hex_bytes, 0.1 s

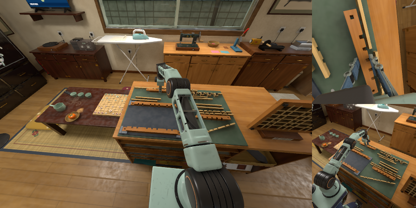R 43 656 787, 2 96 28, 8 -28 96, 33. Base. Head 5 48. Camera 695, 0 74 67, 100 0 0

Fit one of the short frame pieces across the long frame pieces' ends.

7FE8047F5800800800FFF800800800800800
